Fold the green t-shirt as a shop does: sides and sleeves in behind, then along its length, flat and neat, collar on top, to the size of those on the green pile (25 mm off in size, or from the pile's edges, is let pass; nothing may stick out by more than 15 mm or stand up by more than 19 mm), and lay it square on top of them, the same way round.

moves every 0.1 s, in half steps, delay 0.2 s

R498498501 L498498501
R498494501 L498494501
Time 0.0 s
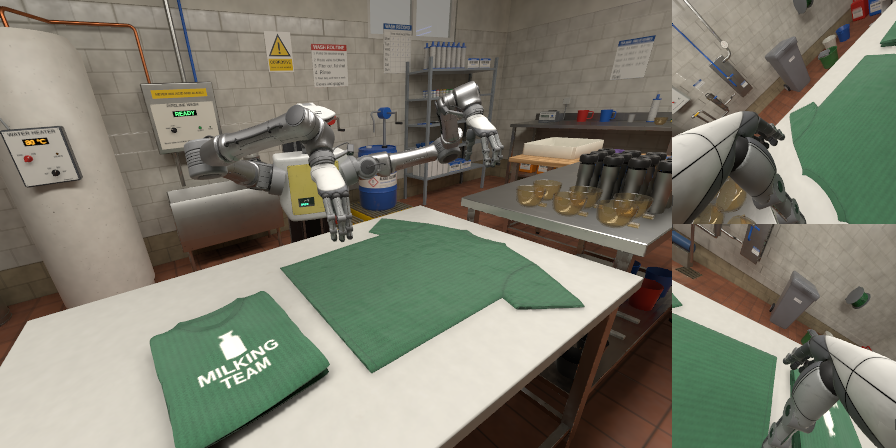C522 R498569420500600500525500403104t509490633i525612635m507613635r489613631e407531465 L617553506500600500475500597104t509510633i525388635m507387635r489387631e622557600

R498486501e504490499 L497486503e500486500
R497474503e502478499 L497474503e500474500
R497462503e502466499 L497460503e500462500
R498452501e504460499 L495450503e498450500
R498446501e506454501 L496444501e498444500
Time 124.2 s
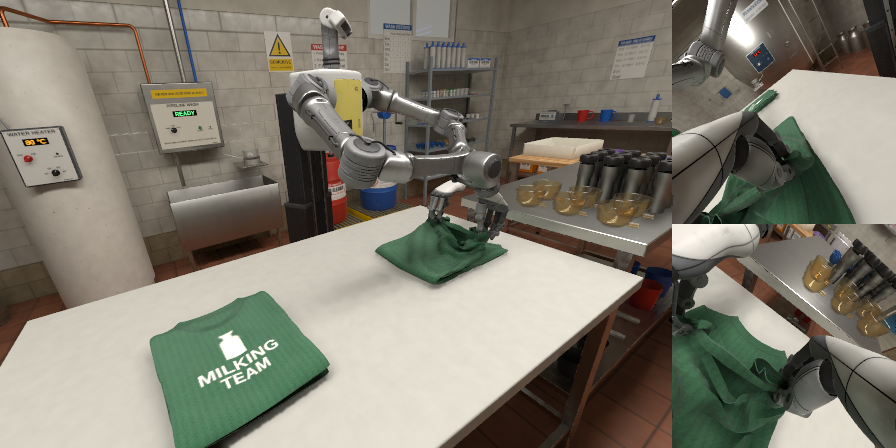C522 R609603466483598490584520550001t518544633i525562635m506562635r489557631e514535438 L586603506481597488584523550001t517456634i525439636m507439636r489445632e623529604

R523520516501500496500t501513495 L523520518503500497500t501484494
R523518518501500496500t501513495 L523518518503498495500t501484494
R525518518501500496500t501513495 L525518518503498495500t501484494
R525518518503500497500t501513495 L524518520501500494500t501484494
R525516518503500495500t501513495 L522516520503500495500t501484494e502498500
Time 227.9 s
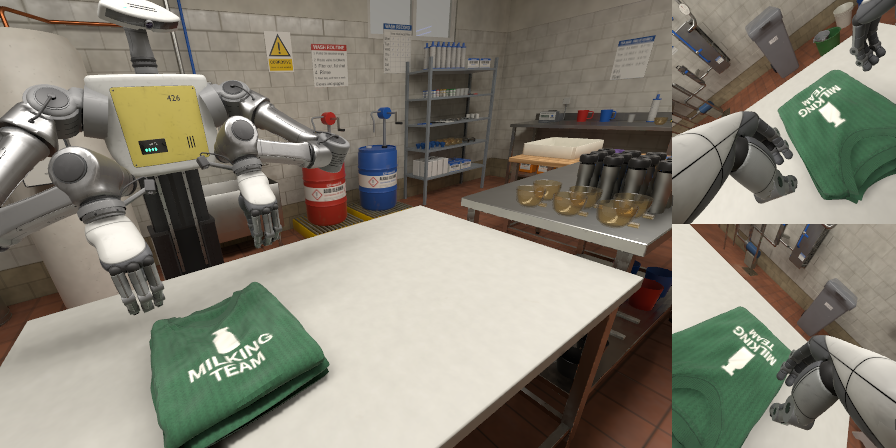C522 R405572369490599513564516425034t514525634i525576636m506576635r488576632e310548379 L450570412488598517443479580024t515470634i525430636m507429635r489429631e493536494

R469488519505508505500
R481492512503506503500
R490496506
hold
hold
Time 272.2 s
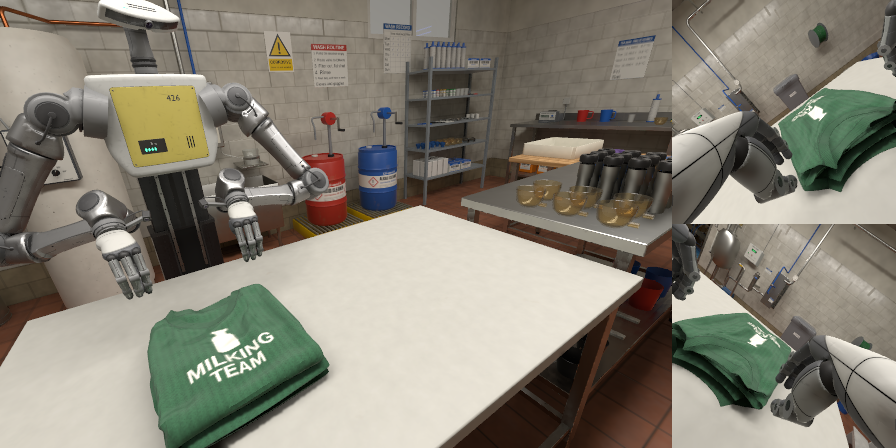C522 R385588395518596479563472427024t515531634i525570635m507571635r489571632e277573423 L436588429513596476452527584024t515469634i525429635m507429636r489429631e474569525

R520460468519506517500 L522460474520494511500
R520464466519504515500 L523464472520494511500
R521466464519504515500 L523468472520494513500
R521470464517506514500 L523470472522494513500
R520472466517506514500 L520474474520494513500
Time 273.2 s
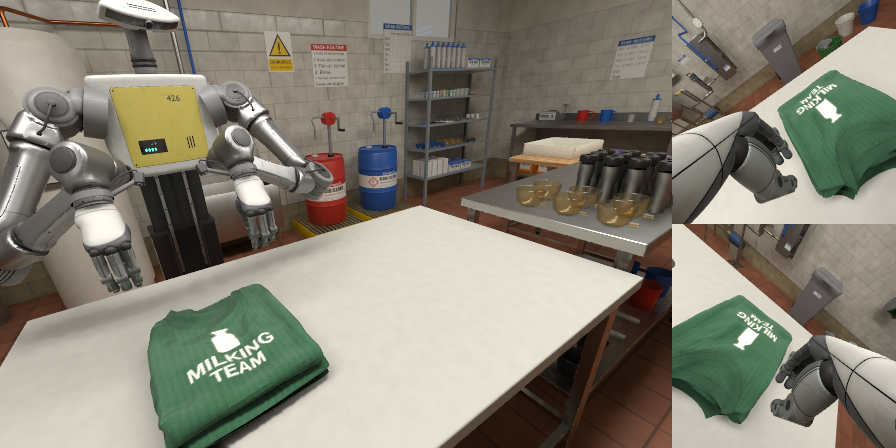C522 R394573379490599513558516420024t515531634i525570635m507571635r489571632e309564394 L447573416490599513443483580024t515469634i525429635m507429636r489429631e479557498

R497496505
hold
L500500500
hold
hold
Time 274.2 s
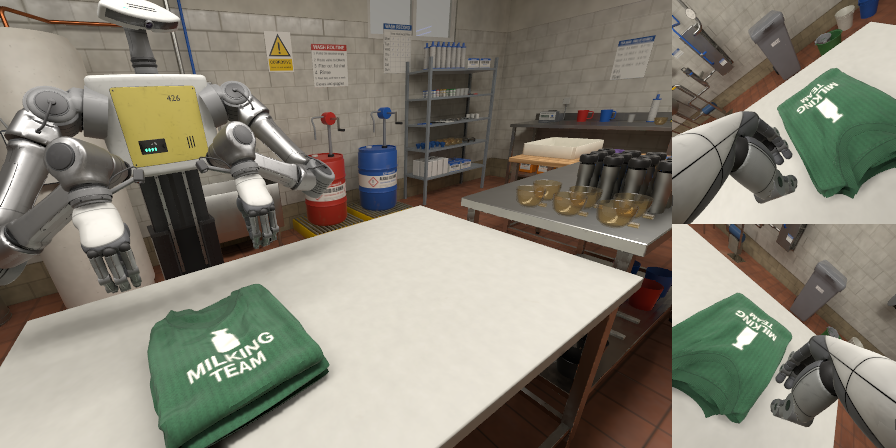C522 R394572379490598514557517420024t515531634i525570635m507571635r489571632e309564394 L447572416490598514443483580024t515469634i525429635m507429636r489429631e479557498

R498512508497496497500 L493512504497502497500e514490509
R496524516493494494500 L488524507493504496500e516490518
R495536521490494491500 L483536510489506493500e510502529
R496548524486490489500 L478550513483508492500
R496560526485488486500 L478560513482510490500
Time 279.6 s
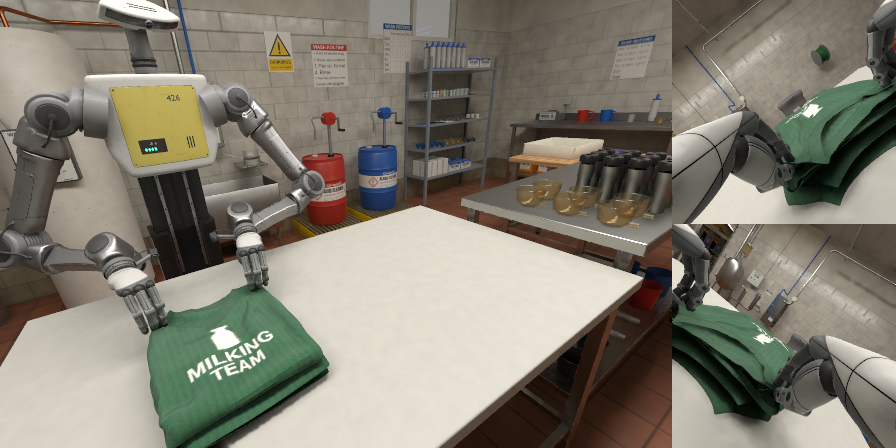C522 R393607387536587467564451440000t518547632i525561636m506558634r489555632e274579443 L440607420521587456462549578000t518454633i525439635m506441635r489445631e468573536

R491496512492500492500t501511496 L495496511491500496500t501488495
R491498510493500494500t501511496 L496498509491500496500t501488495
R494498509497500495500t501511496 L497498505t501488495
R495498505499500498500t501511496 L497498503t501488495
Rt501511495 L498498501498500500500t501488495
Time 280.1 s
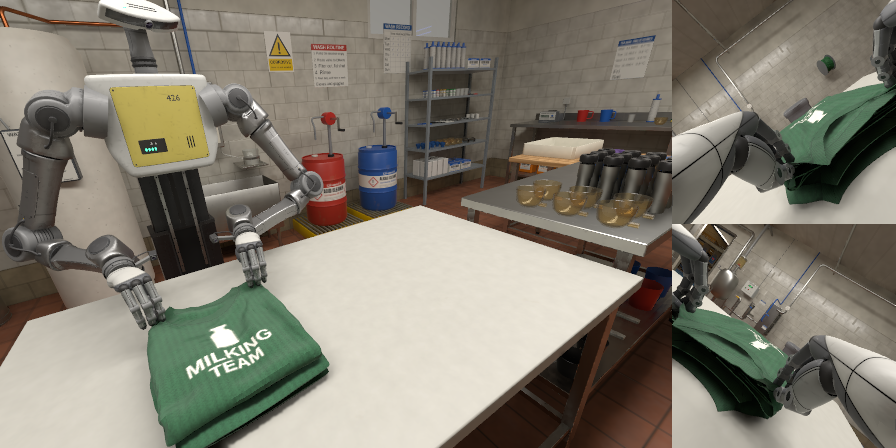C522 R391606390541583461560444444000t518547633i526561636m506558634r489555632e273580453 L439606422525582449464557574000t518454633i525439635m506441635r489445631e467574539

Rt501511495 Lt501488495
Rt501511496 Lt501488495
Rt501511496 Lt501488495
Rt501511496 Lt501488495
Rt501511496 Lt501488495
Rt501511496 Lt501488495
Rt501511496 Lt501488496
R497500503t500507497i498492497m500499499r500502500 L499500506t500492497i498507498m500503499r500498500
R495502505t499499500i499496499m501501501r500504500 L496500507t499500500i499503499m500500499r500495500
R494502507t498490502i499502500m501506501r500508500 L496500507t498509501i500496500m500494500r500491500
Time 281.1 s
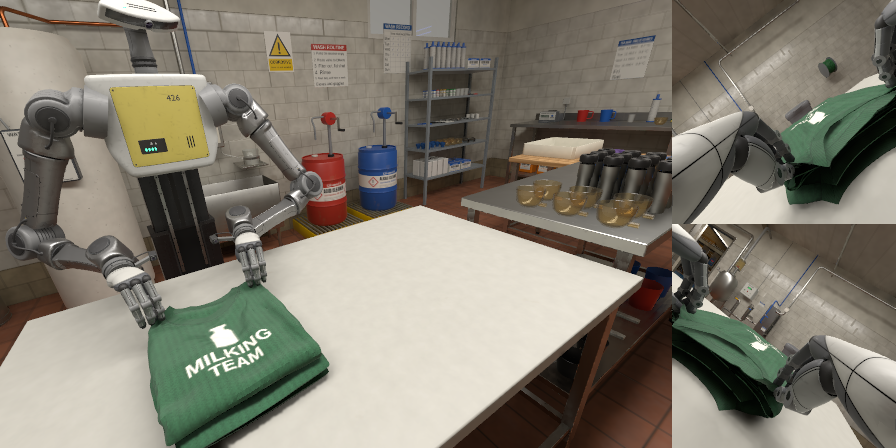C522 R390606390542582461560443444000t518547633i526562636m506558634r489555632e272580454 L438606422525582448464557574000t518454633i525439635m506441635r489445631e466574539

Rt499492502i499500500m500503501r500505500 L497500505t499506501i500499500m500497500r500495500
R497500505t498490502i500504500m500505501r500506500 L499502506t498509501i500496500m500495501r500494500
R497502505t499492500i500507500m500507500r500507500 L499502506t499507500i500494500m500494500r500493500
R494500507m500506500 L496500507t499506500i500495500m500495500
R492498508r500504500 L493498511
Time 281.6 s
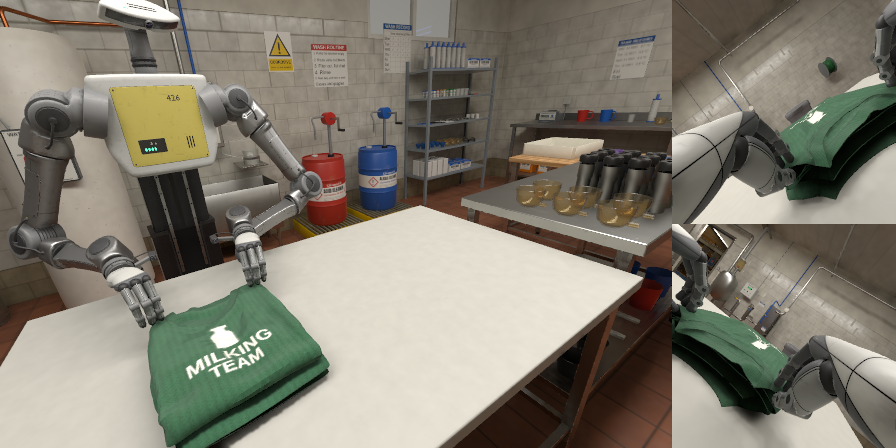C522 R389607391542582461560443444011t516537635i525563636m506564636r489564631e272579456 L438607423525582448464557574012t516463634i525436635m507435635r489435631e466574540

R487500511 L492500515
R484502515 L492502519
R484500517 L491500522e501498513
R481498518 L488498524e501498513
R481496518 L488496524
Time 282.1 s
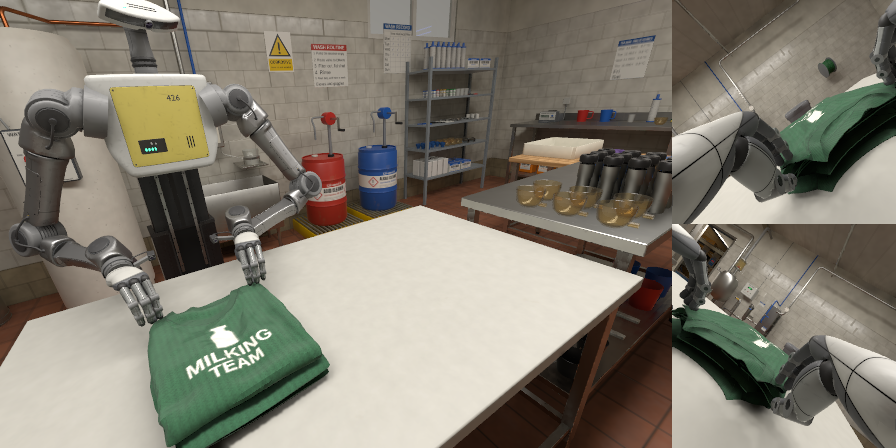C522 R387607394542582461560443444020t516532634i524569636m506569635r489569631e270578460 L436607426525582448464557574020t516468634i525432635m507432635r489430631e465574543

R481494518 L488496524
R481492518e484490515 L488492524
R484488515t500499500i500501500m500502500r500501500e482490506 L489488520t500502500i500498500m500498500r500498500
R491478512505502503500t500498500i500502500r500502500e481488475 L493478513506498501500
R494468507510506511500e485490443 L496468507515496506500i500498500
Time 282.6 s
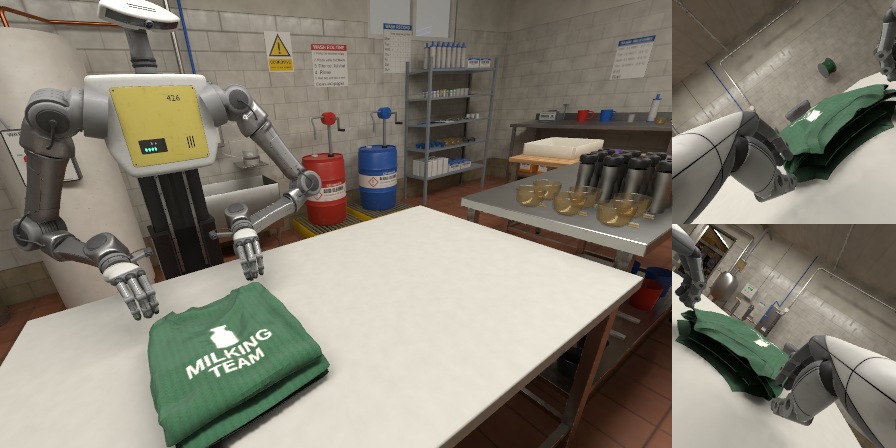C522 R382606398542582461560443444021t516532634i524569636m506569635r489569631e265576465 L433605433525582448464557573021t516468634i525431635m507431635r489430631e464574547

R499460504513506515500e493492424 L497460503518494510500
R501456502517506516500 L498456500520494511500
R505452497519506517500 L503452495522494511500
R510450492518506519500 L509450490522496511500e510500447
R517448488518506519500 L514452485522496511500e515496438
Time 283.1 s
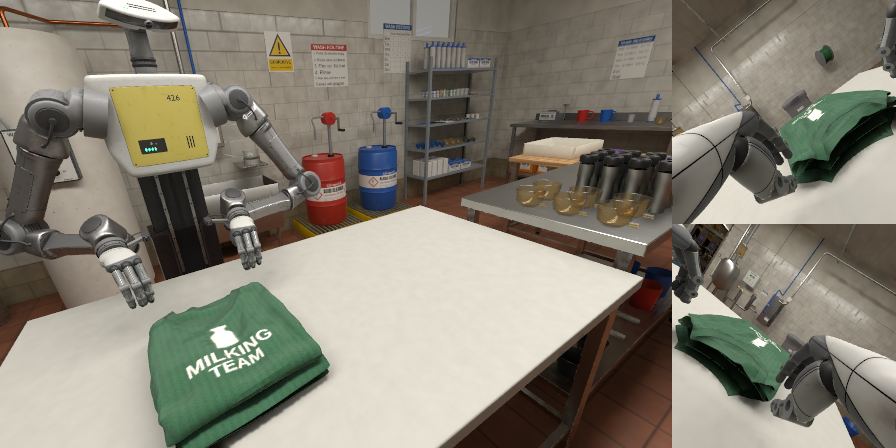C522 R381597399531590469562456435024t515531634i525571636m506571635r489571631e265575448 L433597434520590461457544579024t515470634i525429635m507430635r489428631e464575542

R523450483517506516500 L519452480522494511500e514494433
R526452477517506516500 L522454476522494511500e512492431
R526456475519506517500 L522454476520494511500e513490429
R528462470519506517500 L522458474520494511500
R529466466519506517500 L523462472520494511500
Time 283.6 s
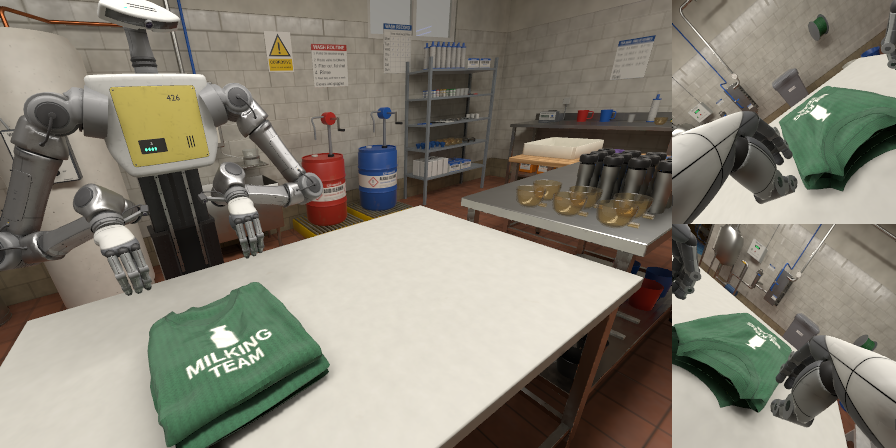C522 R386585395516597483564477427024t515530634i525571636m506571635r489571631e284579428 L437586429511598481450522584024t515470634i525429635m507430635r489428631e468573525

R530470460519506517500 L524466469522496511500
R533472456519506517500 L524468469520496511500
R533476454517506514500 L524470469520494513500
R533478454517506514500e575474442 L521474470520494513500
R531482456519506515500e570472447 L521476472520494513500
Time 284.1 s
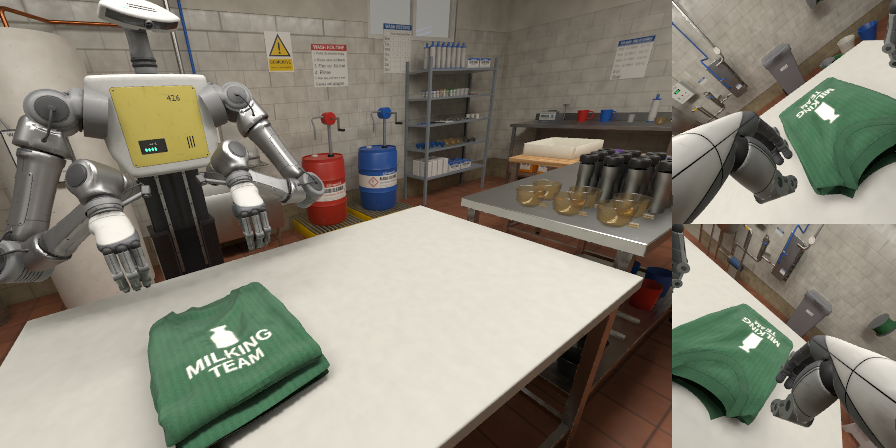C522 R393578385500600500562500421024t515531634i525571636m506571635r489571631e307576410 L443577422500600500445501584024t515470634i525429635m507430635r489428631e470569507

R528486461518506512500 L518480475518496512500e516468450
R518490477510504509500 L512486484512498509500e519472470
R506494493503502503500
hold
hold
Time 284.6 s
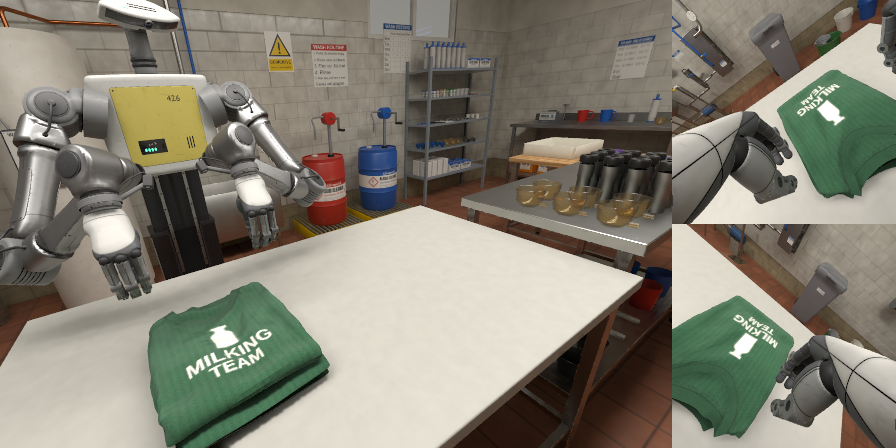C522 R400575376490598514558518420024t515531634i525571636m506571635r489571631e319571402 L447573416489598515443482580024t515470634i525429635m507430635r489428631e472563497

hold
hold
R502500500
L500500500
R500498502
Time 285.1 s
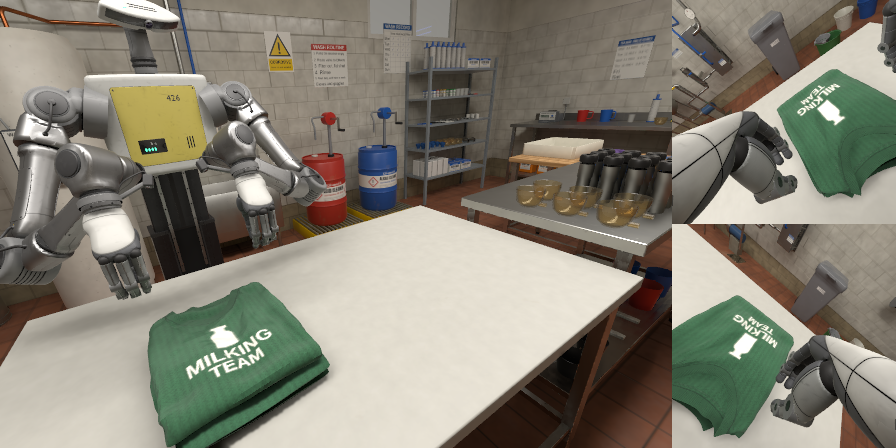C522 R400575377490599514557517420024t515531634i525571636m506571635r489571631e319571402 L447572416490598514443482580024t515470634i525429635m507430635r489428631e472563498

L500498502
hold
hold
R507500497500498500500t500498500i500502500m500502500r500502500
R516504493498496500500i500501500
R528510484497494497500t500497500i500502500m500503500r500503500
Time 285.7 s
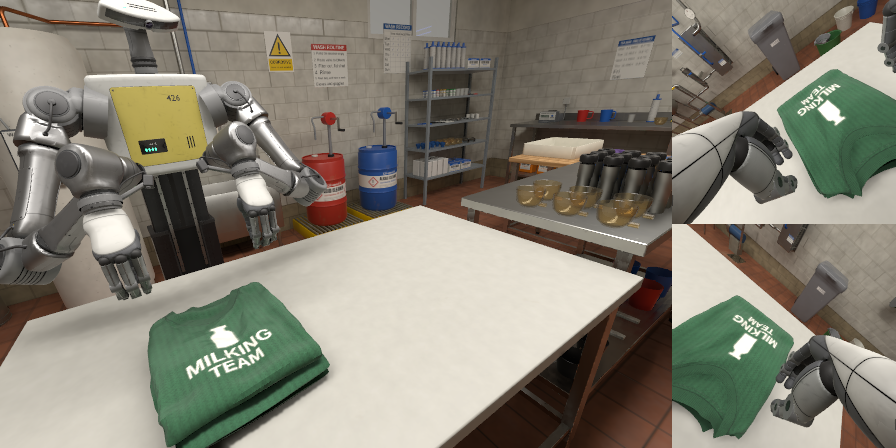C522 R400575376490599514558517420024t515530634i525571636m506571635r489571631e320571402 L447572416490598514443482580024t515470634i525429635m507430635r489428631e472563498

R540516477495492495500
R554522470493488494500t500499500r500501500
R564528466491484494500
R566534464492482492500
R561540467490480489500
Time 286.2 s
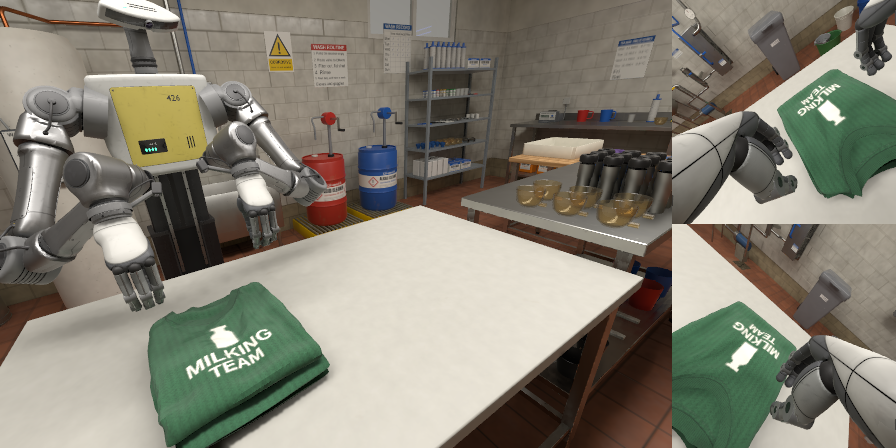C522 R411579370492599510564513424030t515528634i525573636m506574635r489574632e324569399 L447572416490598514443482580024t515470634i525429635m507430635r489428631e472563498

R550544473490480489500
R538546478490482489500
R528550484494486492500
R519552488495488495500
R512550494497492495500
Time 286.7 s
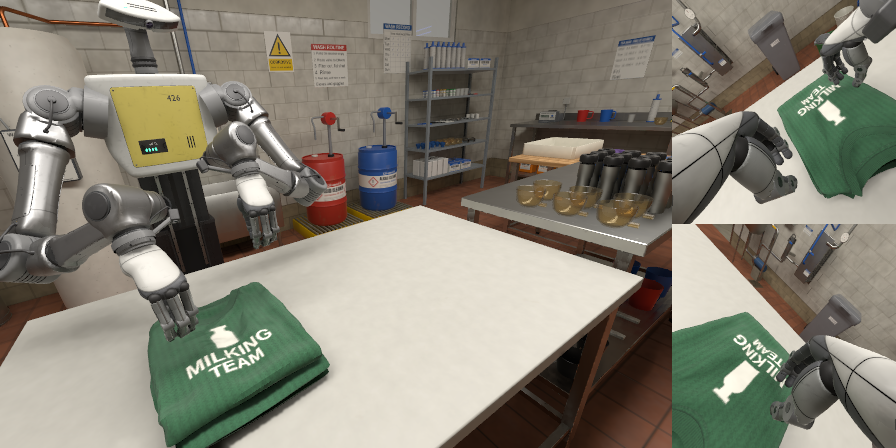C522 R425592361498600501577502436030t515528634i525573636m506574635r489574632e326569399 L447572416490598514443482580024t515470634i525429635m507430635r489428631e472563498

R504546499
R500540502499498498500
R500532502
R500524502
R500516502
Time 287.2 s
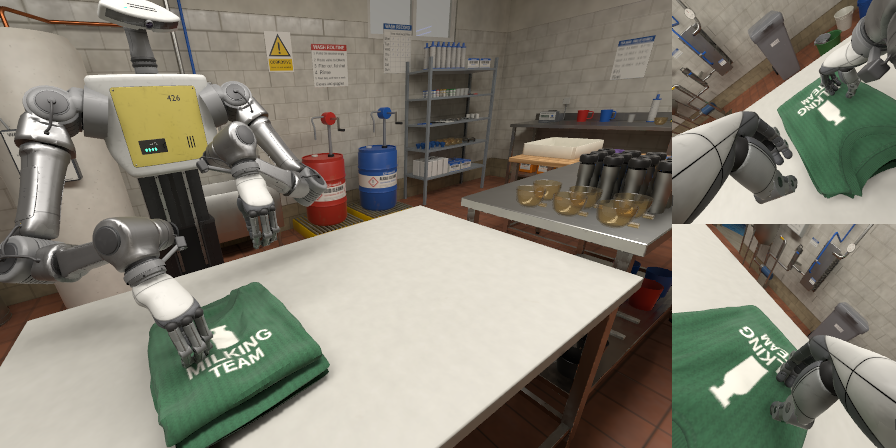C522 R427603360500600500580500440030t515528634i525573636m506574635r489574632e325571402 L447572416490598514443482580024t515470634i525429635m507430635r489428631e472563498

R498510501
R498504501
hold
hold
R500492502i501501500
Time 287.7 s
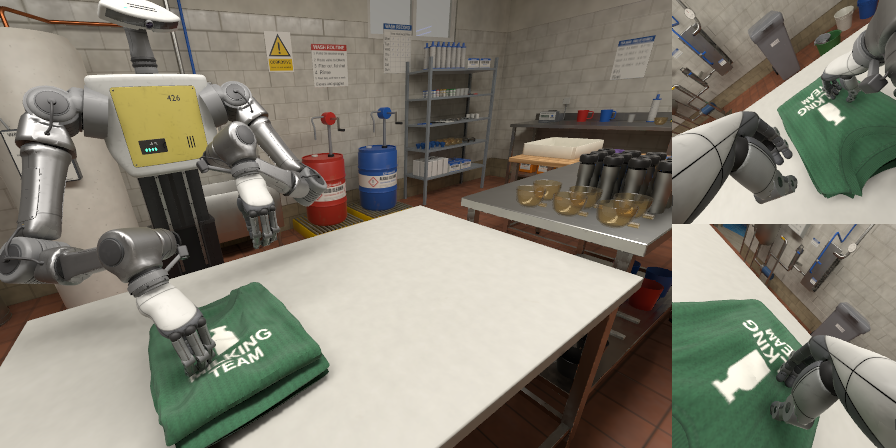C522 R427606360500600500580500440030t515528634i525573636m506574635r489574632e324572403 L447572416490598514443482580024t515470634i525429635m507430635r489428631e472563498

R500484502
R500474500
R500466498
R510462494
R518468486i499500500
R531480474
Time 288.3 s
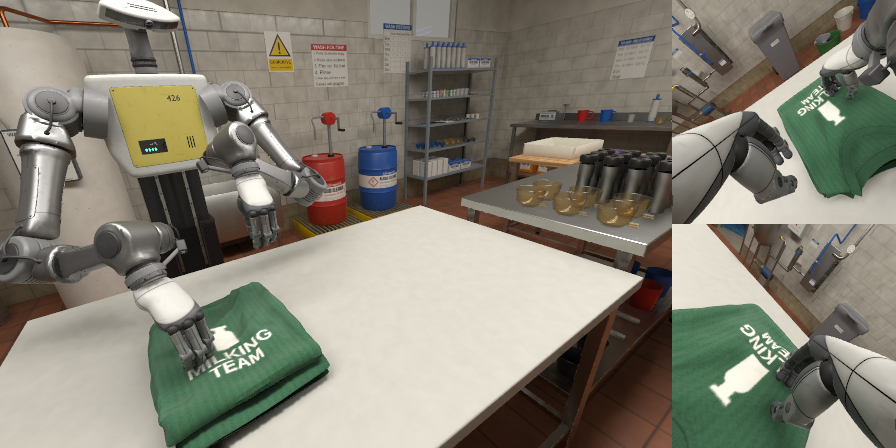C522 R428601360500600500580499440030t515528634i525574636m506574635r489574632e326570401 L447572416490598514443482580024t515470634i525429635m507430635r489428631e472563498

R538494468
R536508469e537478482
R526522477
R513530489
R505530497
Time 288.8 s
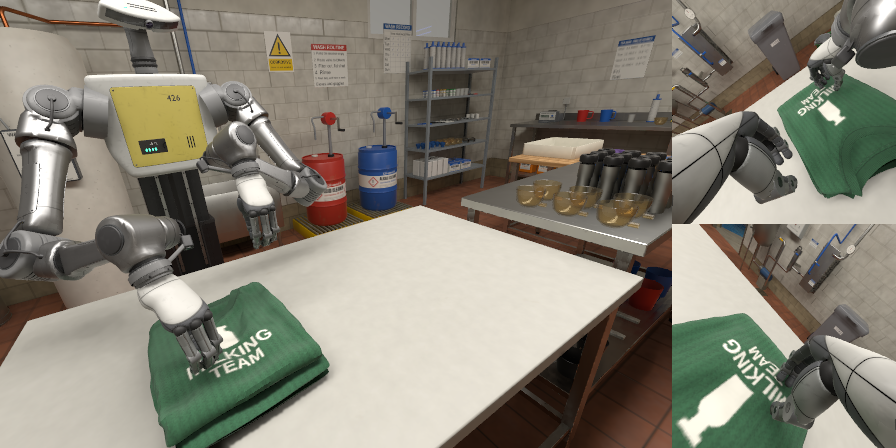C522 R436599353500600500580500440030t515528634i524574636m506574635r489574632e334565396 L448572416490598514443482580024t515470634i525429635m507430635r489428631e472563498

R498526501
R498520501
hold
R500502502500500500500
R500500502
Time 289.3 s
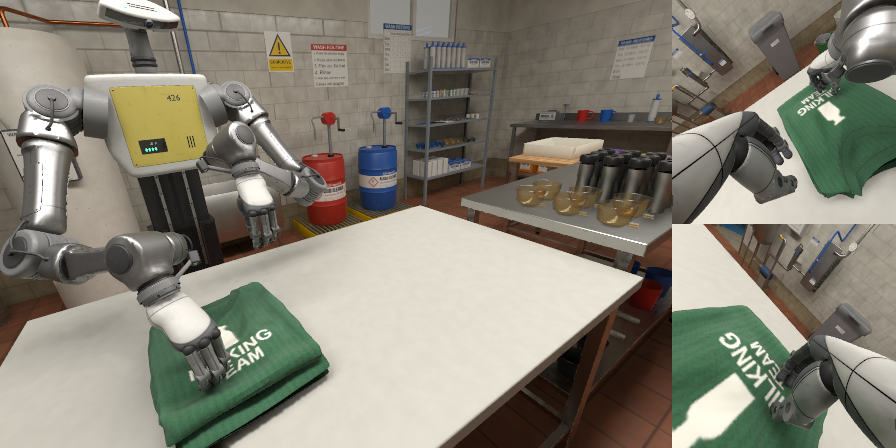C522 R437606351500600500580500440030t515528634i524574636m506574635r489574632e335567398 L447572416490598514443482580024t515470634i525429635m507430635r489428631e472563498

hold
Ri501499500
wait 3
R498498501
R497498503t500500501
Ri499501500
hold
hold
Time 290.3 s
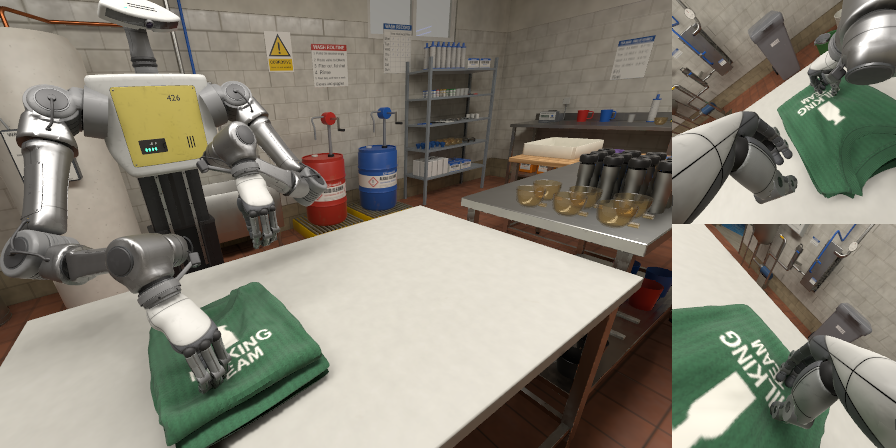C522 R437606352500600500580500440029t515528635i525574636m506574635r489574632e335567398 L447572416490598514443482580024t515470634i525429635m507430635r489428631e472563498

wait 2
R498496501t500499500
R498492501t500499499
R500486502
R500480502
R498472501
R498462501
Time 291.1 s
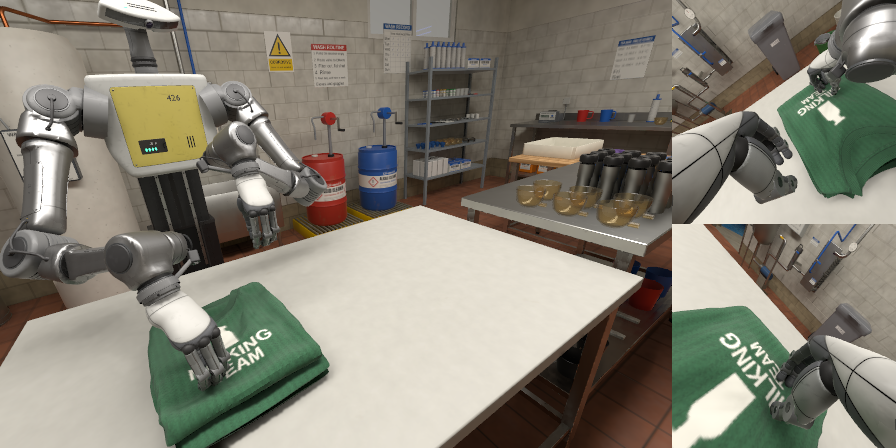C522 R437604352500600500580500440030t515527634i524574635m506574635r489574632e335566398 L447572416490598514443482580024t515470634i525429635m507430635r489428631e472563498

R497452503501502502500
R490446506503504503500
R474438516505508505500
R455434526504510507500
R441434531506512508500
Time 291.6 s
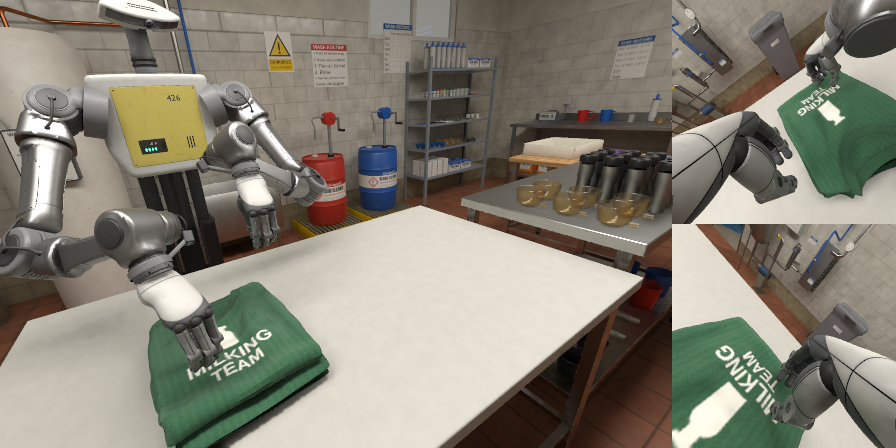C522 R434592353498600502578502437031t515527634i524574635m506574635r489574632e334564395 L448572416489598514443482580024t515470634i525429635m507430635r489428631e472563498

R434440536506512508500
R432450537506514508500
R432458537506516508500
R431466541506516508500
R430468543507514506500e470508505
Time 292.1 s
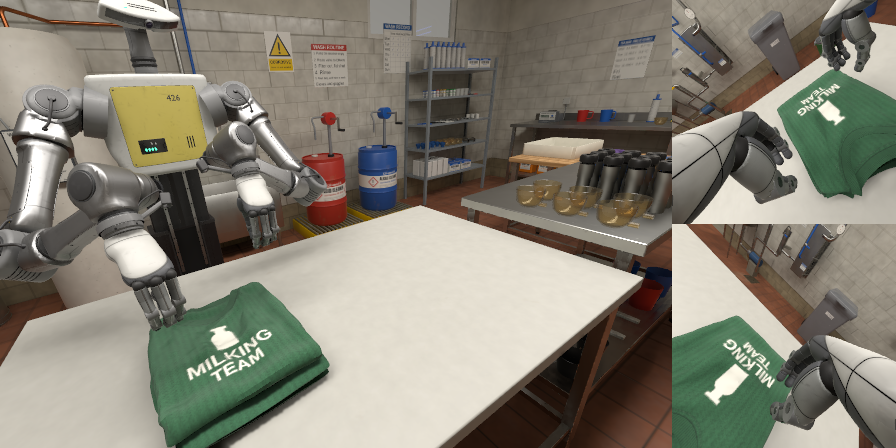C522 R418578362493600507569510428031t515527634i524574635m506574635r489574632e327565395 L447572416489598514443482580024t515470634i525429635m507430635r489428631e472563498

R430474543507514506500
R436480538507512506500
R447486535505510505500e470498497
R459490527503508505500e464486485
R471496520503506503500e469484483
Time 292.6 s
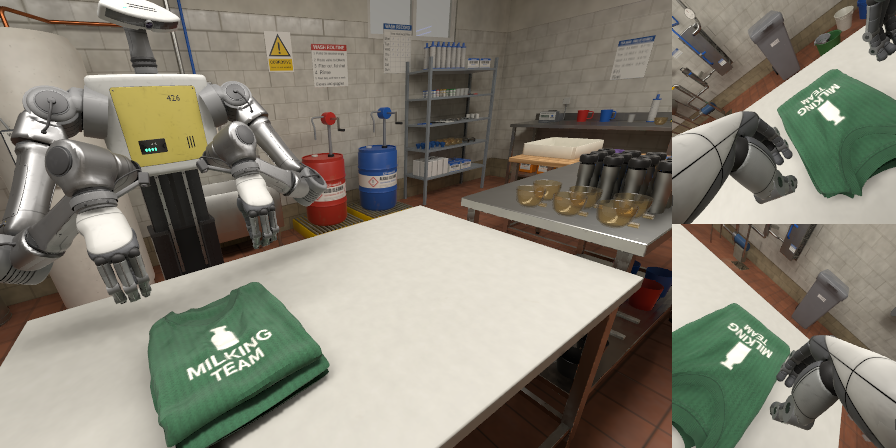C522 R401571372491599512560515422031t515527634i524574636m506574635r489574632e318567397 L447572416490598514443482580024t515470634i525429635m507430635r489428631e472563498

R480498514e478486487
R490498508501502502500e492492492
R497498503e501496496
Re503498497
hold
